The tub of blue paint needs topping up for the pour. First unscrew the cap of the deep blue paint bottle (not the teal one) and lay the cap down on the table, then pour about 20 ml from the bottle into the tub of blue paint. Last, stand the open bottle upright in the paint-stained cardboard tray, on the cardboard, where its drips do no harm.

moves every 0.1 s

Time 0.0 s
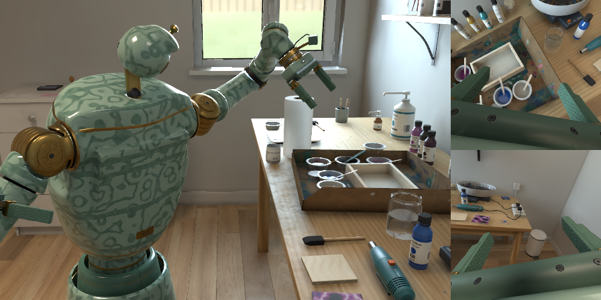C518 R424572387597507477482458411110e355629434 L565561551563573475439527425110e522558626

hold
hold
L500500498500502500500
L500501494499504500500
R499499500 L500503489498507501500e503503498
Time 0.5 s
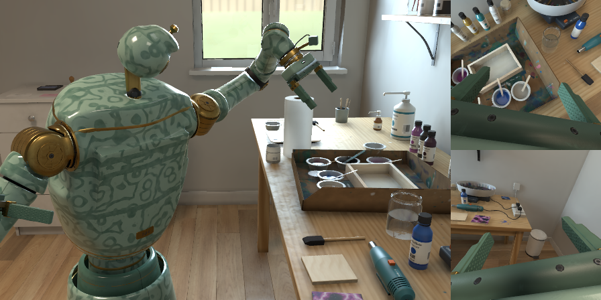C518 R424572387597507477482458411110e355629434 L565561549562573472436526427110e523558625

R499499501 L500504484498510501500e504504498
L499504480497512501500e506506497
L498505475495515501500e507509497
L496505470493517501500e508510496
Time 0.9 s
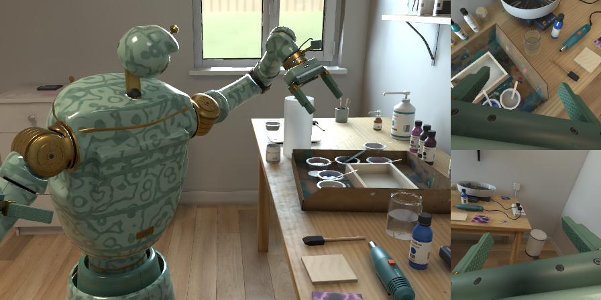C518 R424572387597507477482458411110e355629434 L565564539554572457423521440110e525561624

L494503466491519501500e510511494
L492501462489521502500e511512493
L489498459487522502500e512513492
L486494456484522502500e513515491
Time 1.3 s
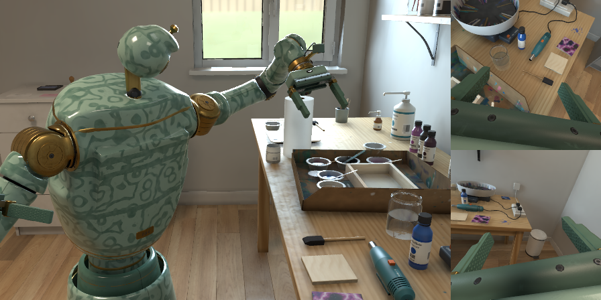C518 R424572387597507477482458411110e355629434 L561564523534564431407511464110e530566621

L484488454480523501500
L482484454477522502500
L482477455474520503500
L483471458472517504500
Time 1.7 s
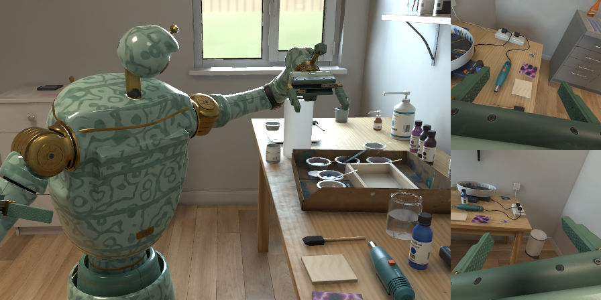C518 R424572387597507477482458411110e355629434 L555558506510542410401501489110e536573615

L487467462470514505500e514515484
L492463467468511507500e513513482
L499460472467507509500e513514481
L508462475468502511500e514515477
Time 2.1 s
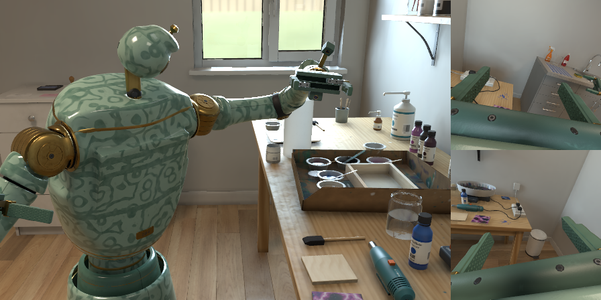C518 R424572387597507477482458411110e355629434 L552541490492492401401489509110e542579607

L518466479469497513500e513515476
L526473482472493515500e512514475
L535482484475489517500e511514474
L540493484480485519500e511513472
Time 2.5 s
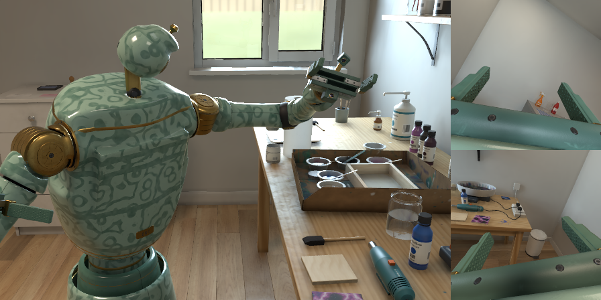C518 R424572387597507477482458411110e355629434 L564531482509455411405469506110e547585596

L543506484485482520500e510512472
L546520483491479521500e509510470
L543530483496478520500e507509471
L538541482502478519500
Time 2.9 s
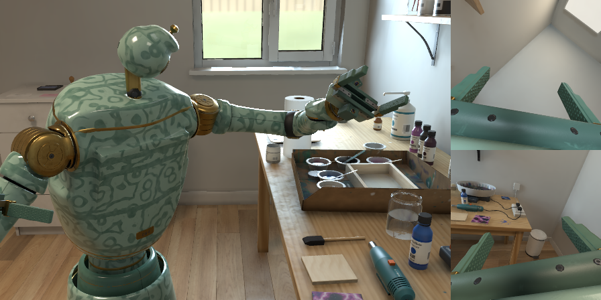C518 R424572387597507477482458411110e355629434 L583541474548455425420442484110e551590584

L532550482508478518500
R500500500 L525556483513479517500e504505471
L517558485517480516500e504503472
L509558488520482514500e502503472
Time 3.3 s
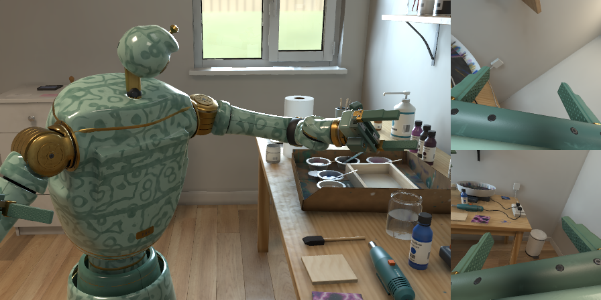C518 R424572387597507477482458411110e355629434 L593565467576484437445433450110e552593572

L502556491522484511500e501502473
L497553495523486509500e500501474
L494548497524488507500e500501476
L491542499525490506500e499501477
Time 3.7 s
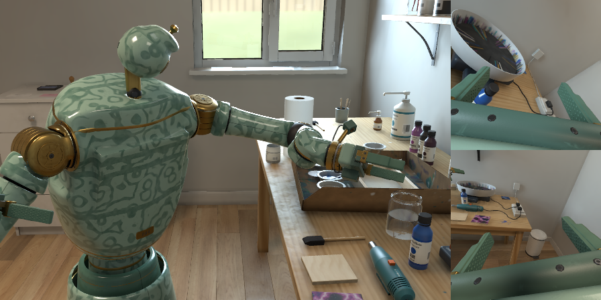C518 R424572387597507477482458411110e355629434 L592587464587513453465450421110e552594561

L489536501524492504500e498500479
L488530502523494503500e498500481
L488524503521495502500e498500482
L489520503518496501500e498500485
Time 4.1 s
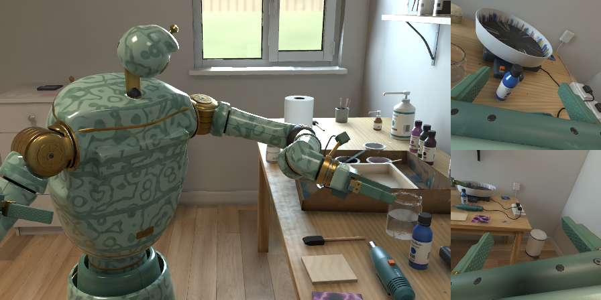C518 R424572387597507477482458411110e355629434 L587600465590529468474478406110e551594553

L490515503516497500500e498499487
L492511502514498500500e498499489
L494508502511499500500e499500491
L495506502508499500500e499500494
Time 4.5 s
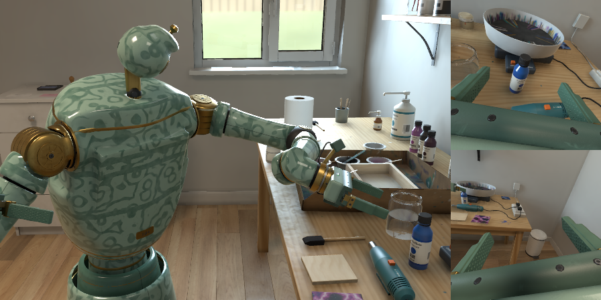C518 R424572387597507477482458411110e355629434 L584605466591534476476497403110e551593549

L497503501505499500500
L498500501
hold
hold
hold
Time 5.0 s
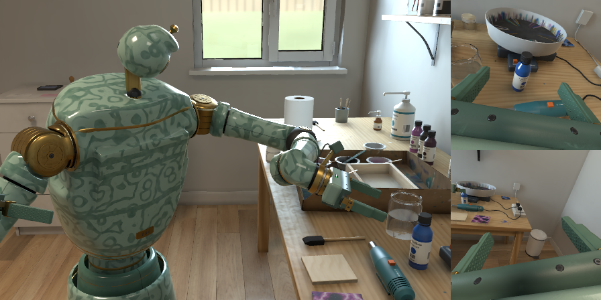C518 R424572387597507477482458411110e355629434 L583605466591534478477500403110e550594548

hold
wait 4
L512511498500501500460
L525522495500501499460
L530526494500500499460
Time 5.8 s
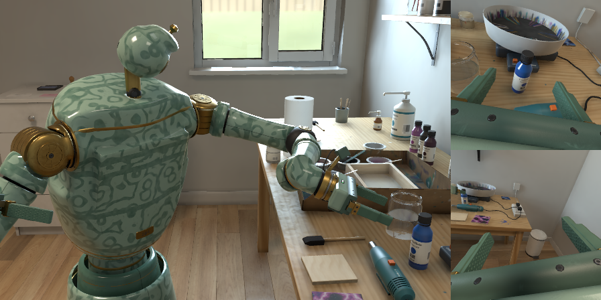C518 R424572387597507477482458411110e355629434 L589610465591534477476500403077e550594548

L528524494500500500488
L525520494
L523516495
L520512496
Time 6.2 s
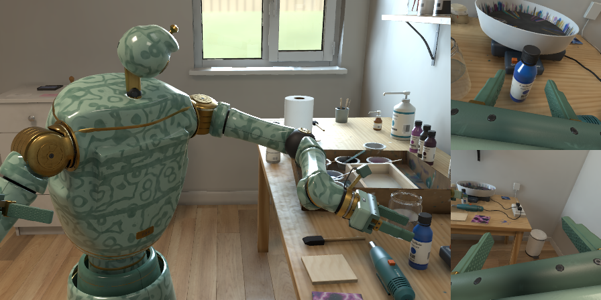C518 R424572387597507477482458411110e355629434 L600619462591534478477500403065e550595546

L519510496
L518509496
L517508496
L510504498
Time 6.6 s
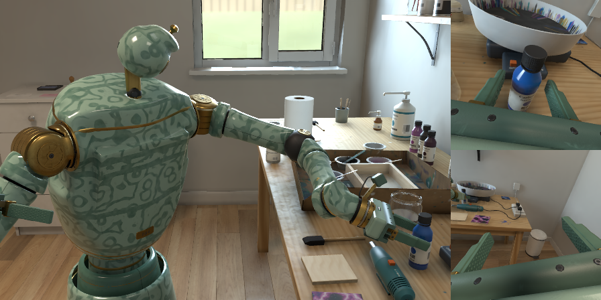C518 R424572387597507477482458411110e355629434 L608623461591534478477500403065e549595543

hold
L500499500
hold
L500499500501500500469
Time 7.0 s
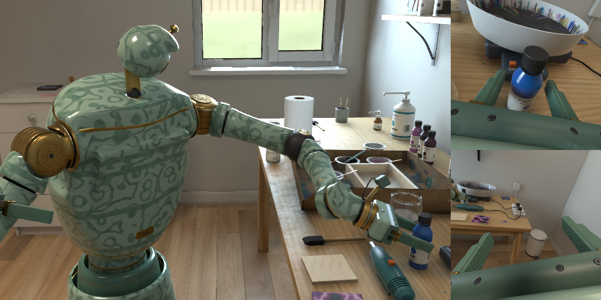C518 R424572387597507477482458411110e355629434 L609624460591534478476500403065e549595543

hold
hold
hold
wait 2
R513498507513499501495 L499486501499500500500
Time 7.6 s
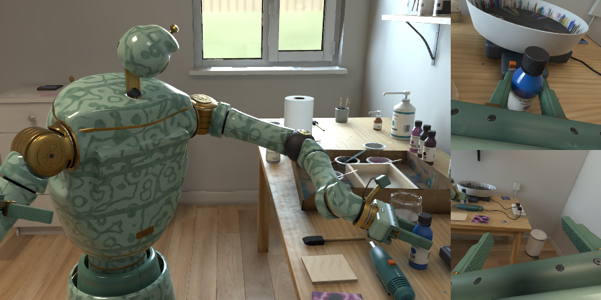C518 R424572387597507477482458411110e355629434 L609623460591534478476501403040e549595543

R527497515526499502490 L499473500
R532496518531499503500 L498467500499501500500e504484503
R532496518532500504495 L495469500501501499500e504485503
R532496518532501505500 L490472500502502498500
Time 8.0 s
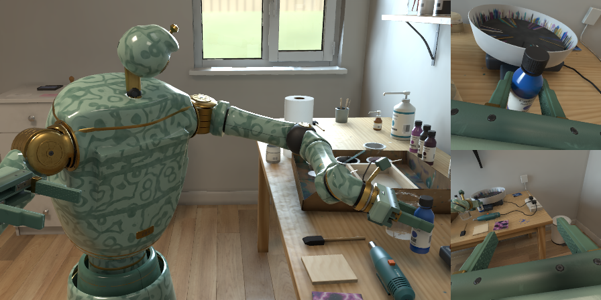C518 R437571393597520484484497401095e357622426 L608611460591534477475500403040e550589544

R532496518532502505496e512478476 L483478498503504498500
R531496518531503505500e515477477 L474483497505506497500
R530496518531504506495e516476477 L468486496507507496500
R531496518531505507500e520474478 L464489495507508496500
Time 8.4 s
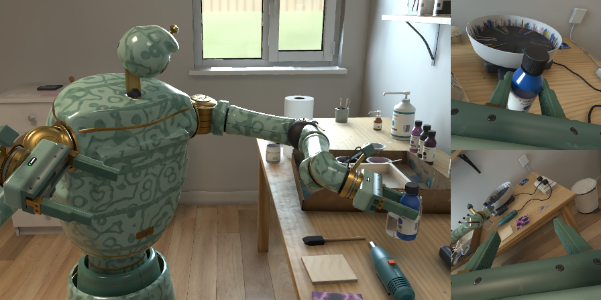C518 R451569400594533492478541411086e362612416 L597604459590532471467508406040e551587546

R531495518530506507495e526476479 L462491494507509496500
R531495518530507508500e531478480 L461491494508509496500
R531496518530508508495e537480483 L461492494508509496500
R531495517529509509500e540481486 L461491494508509496500
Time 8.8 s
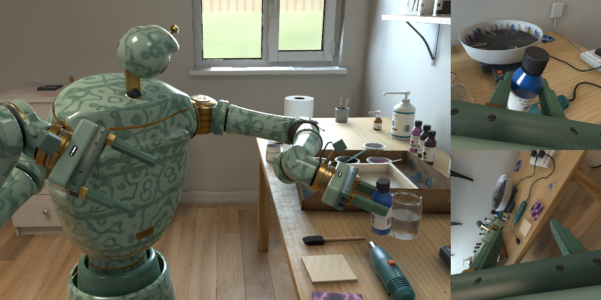C518 R464568407589546500463571440076e375602407 L581600456588530463456521413040e551586546

R531494518529509510495 L460491495508509496500
R531495518528510510500 L460491494508509496500
R531495518528512511495 L461492494508509496500
R531495518527512512500 L460491494508509496500
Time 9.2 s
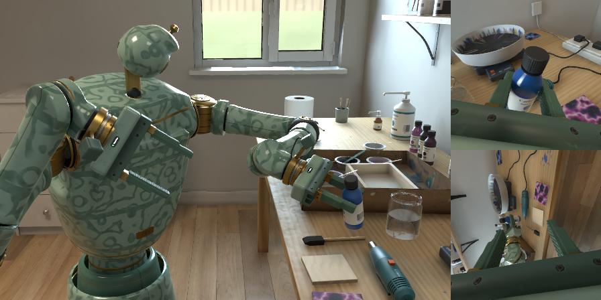C518 R478566414581557509445581481066e393594403 L564597454584530455446534423040e550585543

R531495519526513512495 L461491495508509496500
R530495518525514513500 L460492494508509496500e496494484
R530495518525514513495 L460492494508509496500
R530495517524515514500 L461491494507509496500
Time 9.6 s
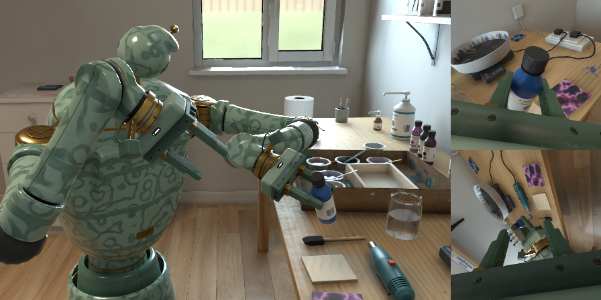C518 R492564422572567518431568524056e411586404 L547594452579531447439546435040e549583536

R530494517523516515495 L463492495507508496500
R530494518521516515500 L477495497504505498500
R530496518521516515496 L491498499
R529498518520517516500e529480516 L499499500500500500500
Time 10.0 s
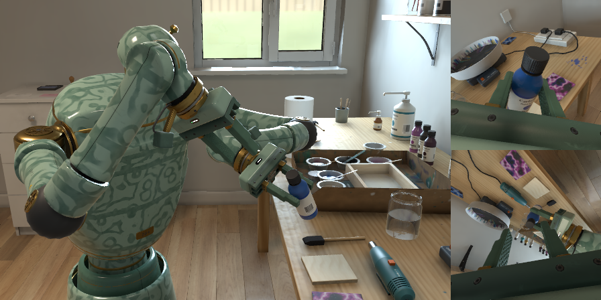C518 R505563429560575526429537559047e427578410 L537592450576532443436552443040e546583531

R527500518519518517500e524478515
R525504517518519517500e524483517
R525509517517519517500e525489519
R524514518516519518500e522490518
